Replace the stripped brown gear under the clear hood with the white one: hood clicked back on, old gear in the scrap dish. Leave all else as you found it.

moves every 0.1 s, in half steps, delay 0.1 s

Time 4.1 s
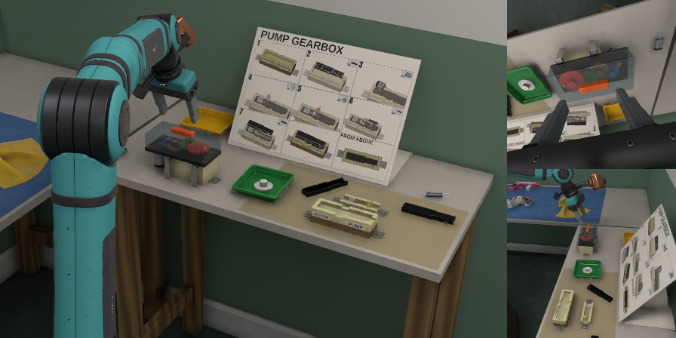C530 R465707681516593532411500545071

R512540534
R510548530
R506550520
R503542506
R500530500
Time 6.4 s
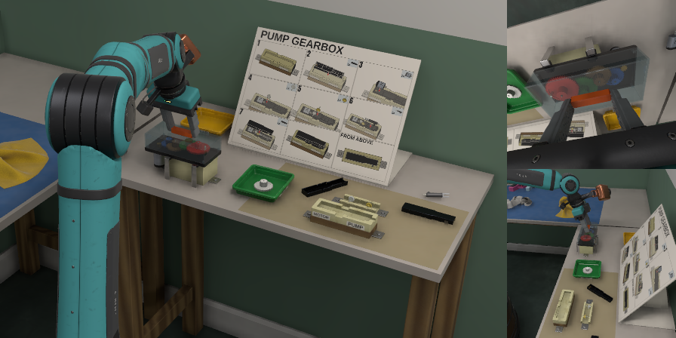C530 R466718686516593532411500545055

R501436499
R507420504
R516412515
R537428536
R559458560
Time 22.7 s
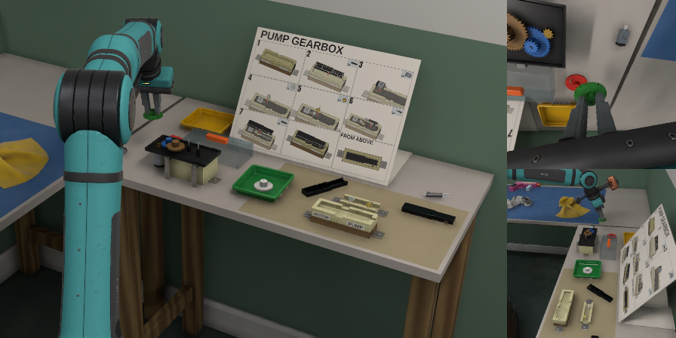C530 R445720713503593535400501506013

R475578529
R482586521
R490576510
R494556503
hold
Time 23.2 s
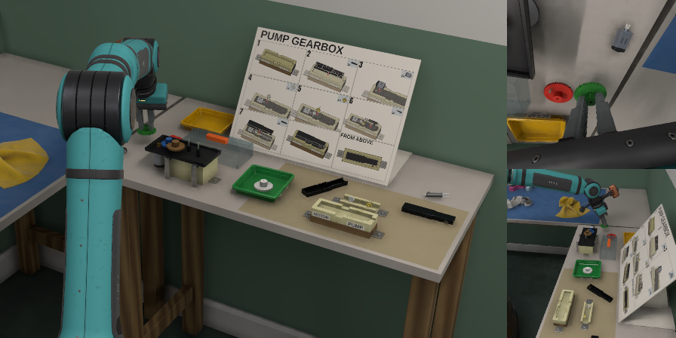C530 R440736719500593536400500499013

hold
R500502497
hold
hold
R500506497501500501500
R500514497500500503500
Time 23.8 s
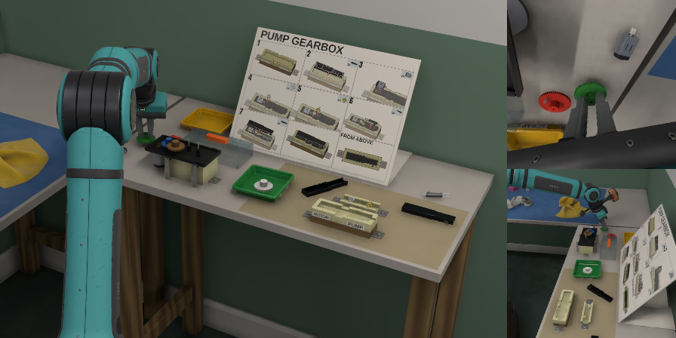C530 R440739719500593536400500499013

R501520496
R503520497
hold
R501506499
R500500497
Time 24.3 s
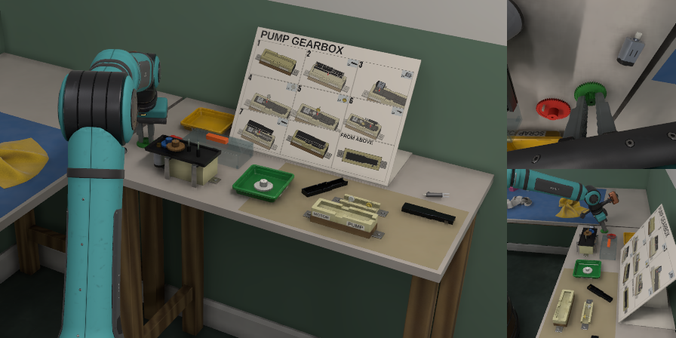C530 R440742719499593536400499499013

hold
hold
R500496497
hold
hold
hold
R501496499500500500513
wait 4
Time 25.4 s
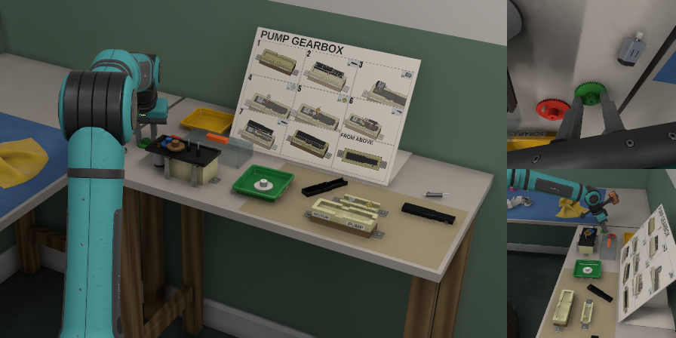C530 R440742719499593536400499500026

hold
R500488497
R500476497
R501450496
R503426491
R514400477
R525388457
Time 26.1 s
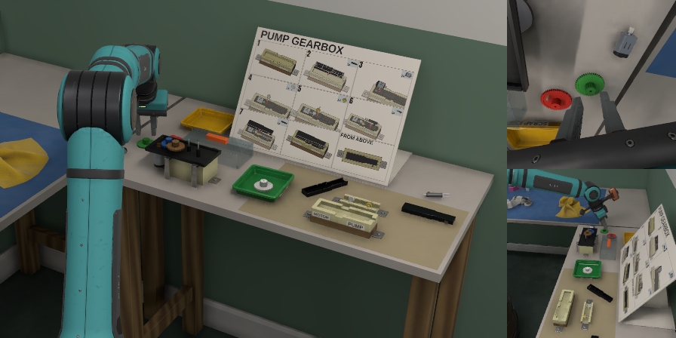C530 R441733718499593536400499499026

R543392433501504499500
R557406410501506499497
R567424395500508500500
R572438386500508500500
R571454390500508500500
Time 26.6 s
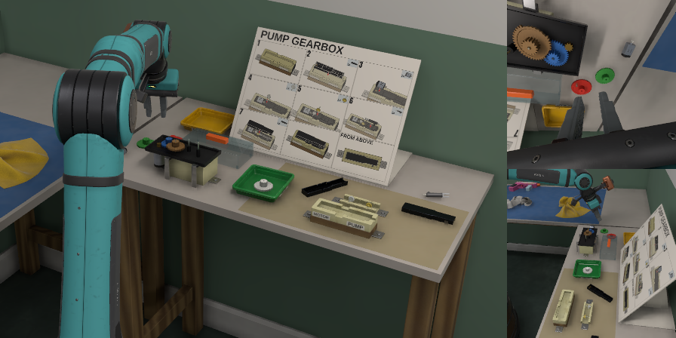C530 R451716702500593536400499503023

R567476397499508499500
R551514419499506499500
R535548442
R519564466
R511564483
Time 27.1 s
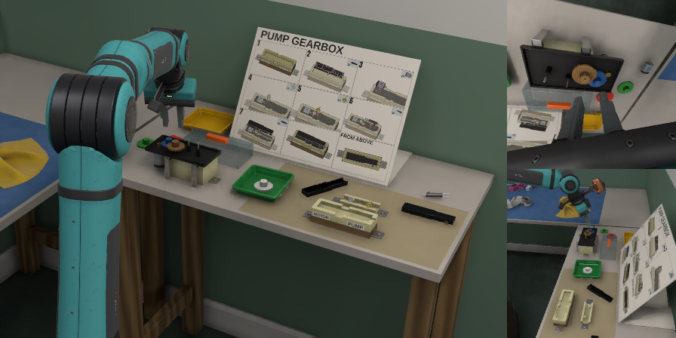C530 R461719687502593536400500507023

R504550493
R501538496
R500522497
hold
hold
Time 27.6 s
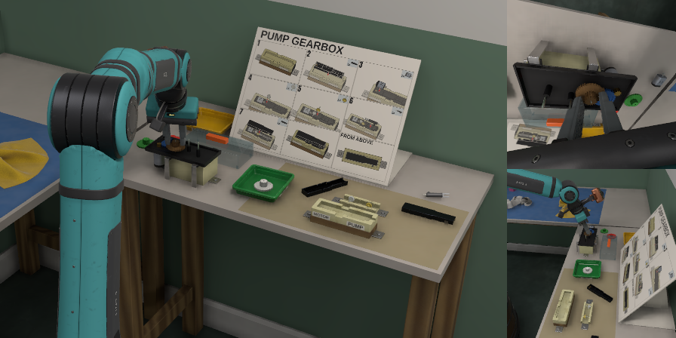C530 R461726686502593536400500507023

hold
hold
R500498497500500500477
hold
hold
hold
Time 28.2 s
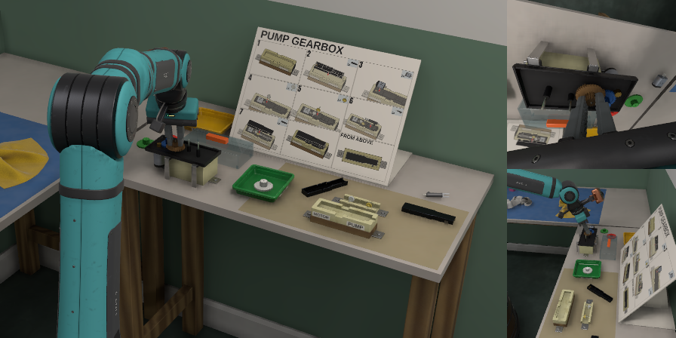C530 R461727686502593536400500507013

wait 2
R501486499
R501474499
R501450499
R500432500
R504414513
R509408531
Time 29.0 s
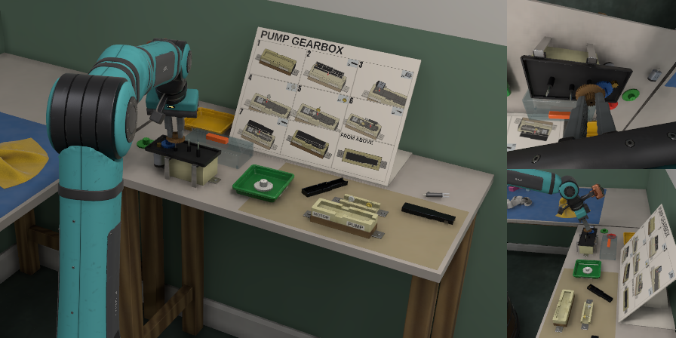C530 R461718687502593536400500507013

R518428562500504500500
R526460590500508500500
R532494616500512500500
R537514628500512500500
R538524633503512500500
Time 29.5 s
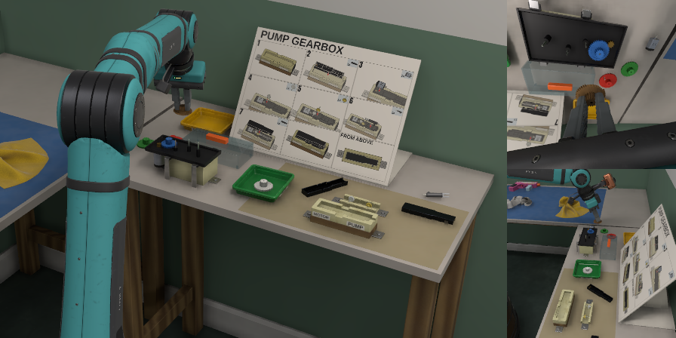C530 R466710704504594535401500511013

R537526634503512500500
R538528633503512500500
R538530633501510499500
R537542628501510499500
R534558617501510499500
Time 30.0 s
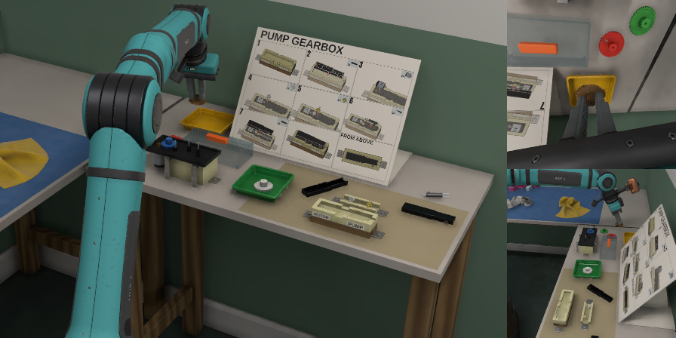C530 R473717731506594535402500519013

R525574589
R518582559
R510570530
R506552511
R501528501
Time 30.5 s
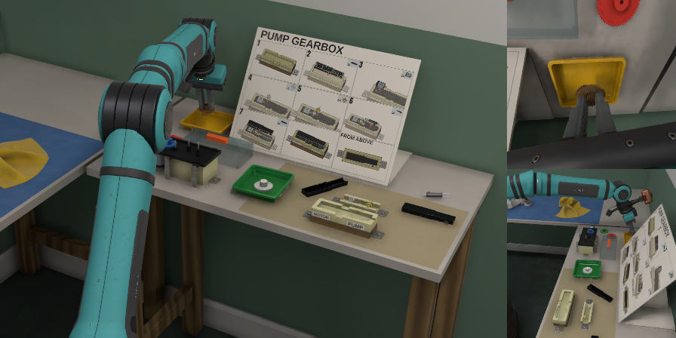C530 R477731743508593535402500522013

hold
hold
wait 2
R501506499
R501518499
R501534499
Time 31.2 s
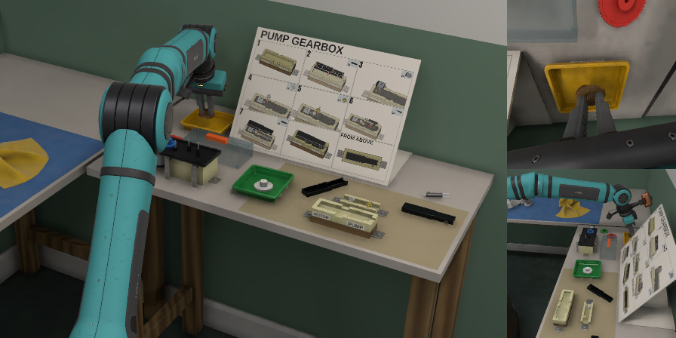C530 R477733743508593535402500522013

R501542499
R500538497
R500530497
R500516497
hold
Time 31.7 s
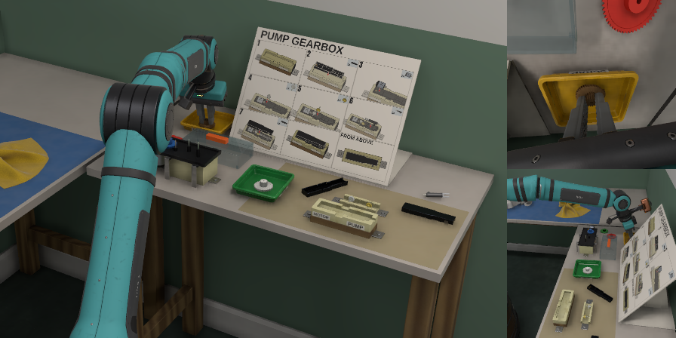C530 R477741744508593535402500522013

hold
R500500497500500500513
hold
hold
hold
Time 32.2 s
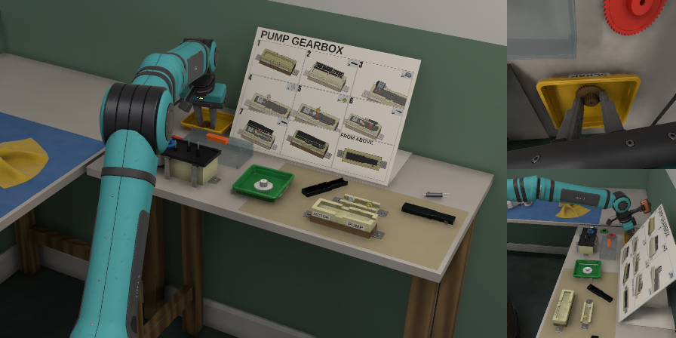C530 R477742743508593535402500522026

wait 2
R501484499
R501470499
R501442496
R501418490
R505396472
R512386448
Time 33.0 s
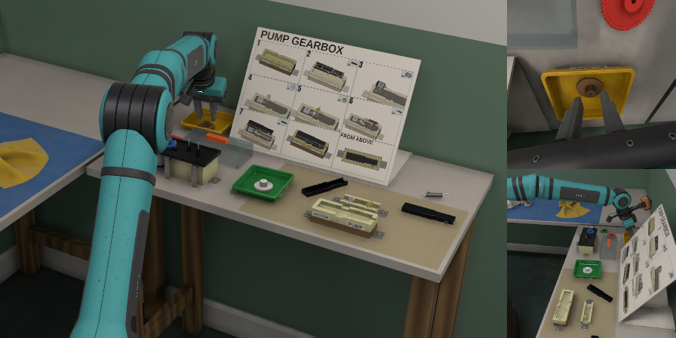C530 R477736743508593535402500522026

R520402414501504501500
R526428382501506501503
R531464362500508500500
R532486353500508500500
R538498350499508499500
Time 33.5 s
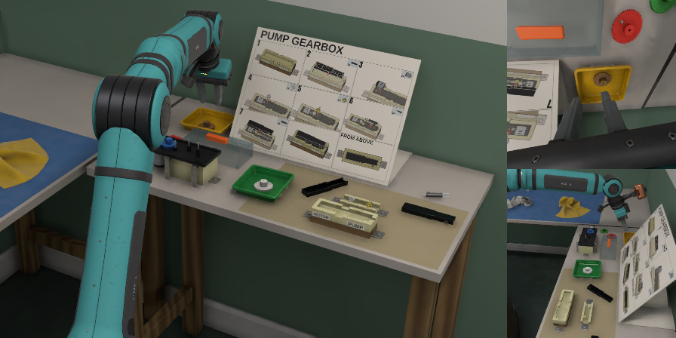C530 R481719725509593535403500525029

R544502350500508500500
R548504351500508500500
R554506354499508501503
R562506356497508500500
R571506362497510500500
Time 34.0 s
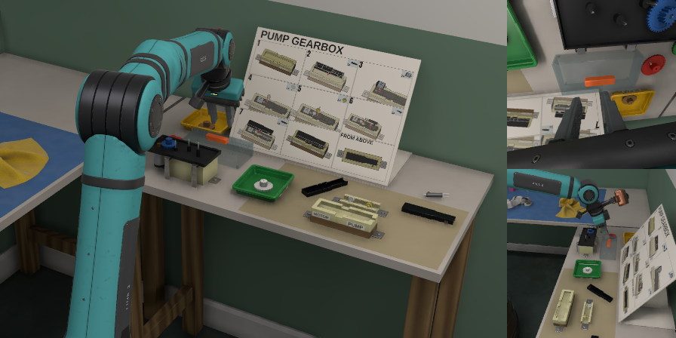C530 R490720696510593535405499530032

R583508369499510499500
R592512380499512499500
R589526400499510499500
R578540423499510499503
R555546450
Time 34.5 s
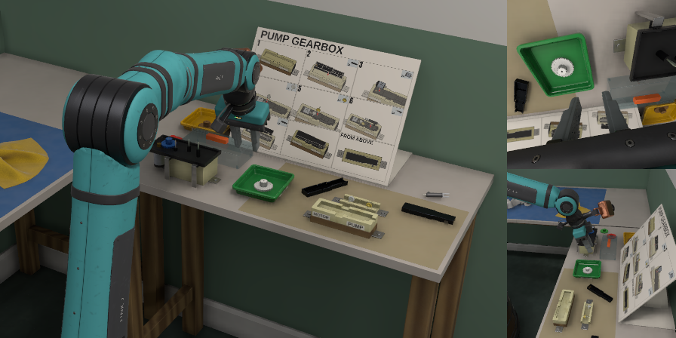C530 R505722674513593534407500536032

R531542471
R511528489
hold
R500504497500500500500
hold
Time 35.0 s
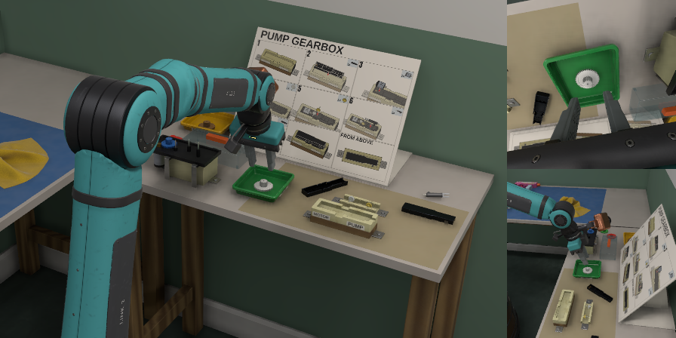C530 R512730668514593533408500538035

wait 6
R500496500
hold
hold
hold
hold
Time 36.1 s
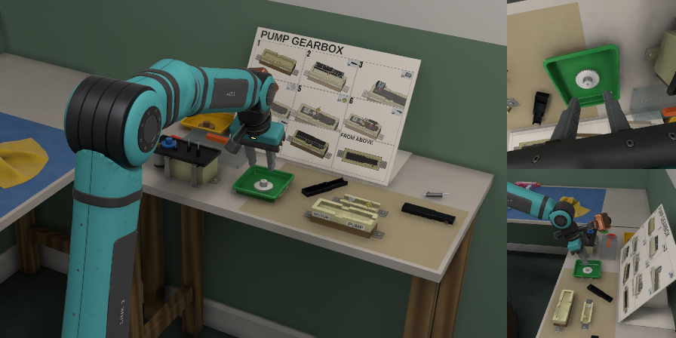C530 R512730668514593533408500538035

R503510500500500500493
R506522503
R507542504
R507554504
R504552501
R503542500
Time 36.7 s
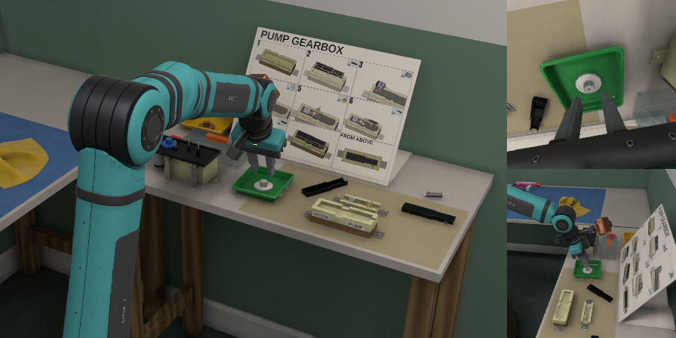C530 R513735669514593533408500538028

R500526497
hold
hold
hold
R499498499500500500472
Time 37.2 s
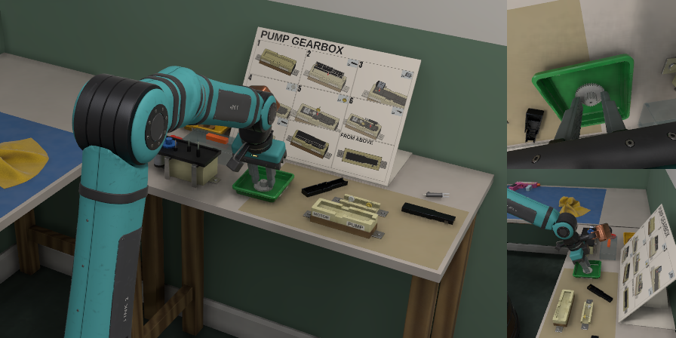C530 R513741669514593533408500538028

hold
hold
hold
R501498499
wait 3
R500486497
R500474497
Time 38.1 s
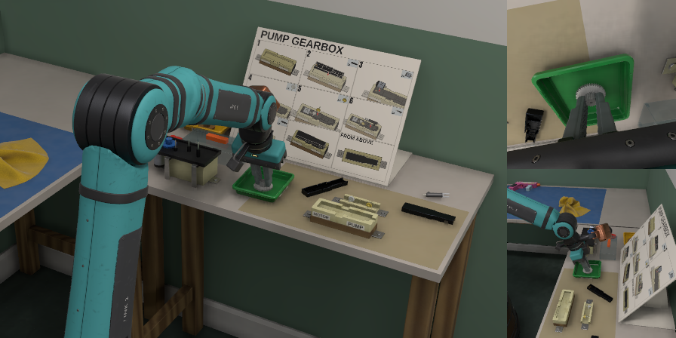C530 R513741669514593533408500538014

R499450499
R494432500
R482412504
R462402510500498500500
R437406519500492500500
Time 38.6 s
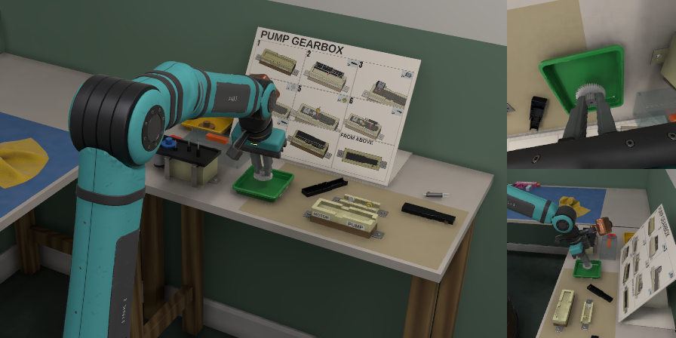C530 R512731670514593533408500538014

R414420528500482500500
R393436535500476500500
R379446541500474500500
R368450541500474500500
R363452543501476501500
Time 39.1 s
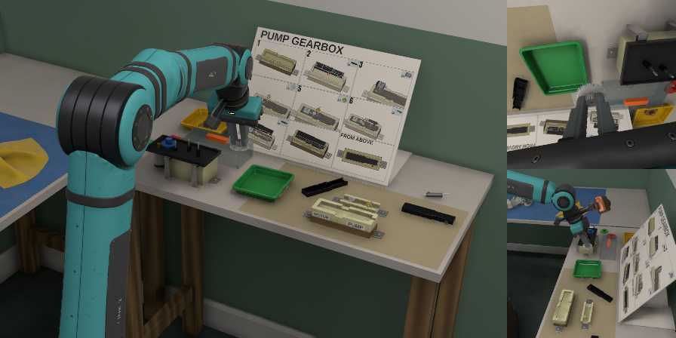C530 R494717676510594534404501527014

R366454543501474501500
R375460540501476501500
R391476534500478500500
R411498528500482500500
R434532519
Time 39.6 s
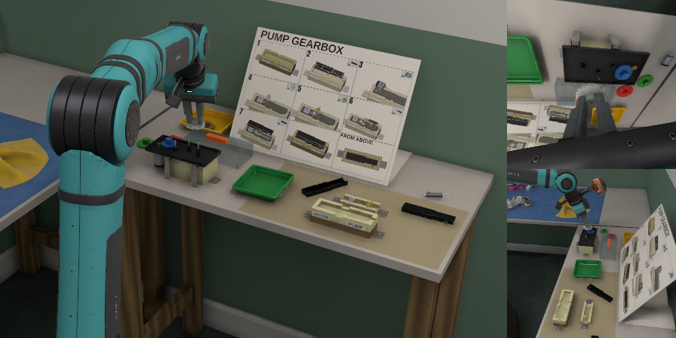C530 R469710684505593535401502511014

R453556513
R473562507
R487550502501498501500
R496528499
R500512497
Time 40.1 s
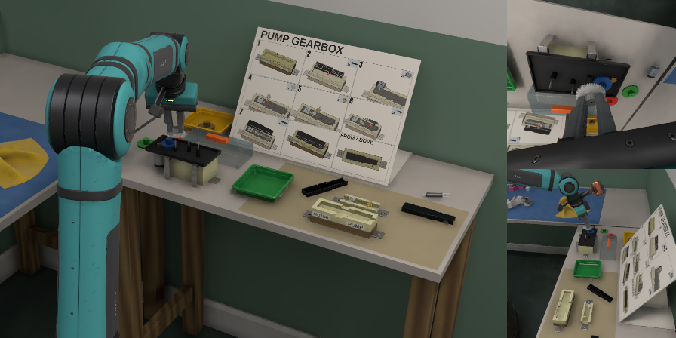C530 R461719687504593535400501507014

hold
hold
hold
R500498497
R500502497
R500506497
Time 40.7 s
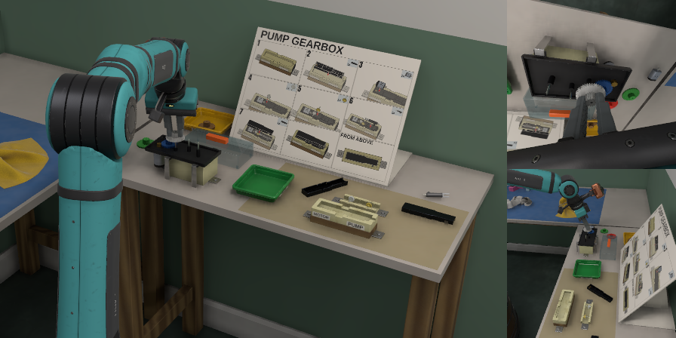C530 R461721686503593536400501507014

R500510497500498500500
R500512497500494500500
R500512497500492500500
R501512499500490500500
R501512499
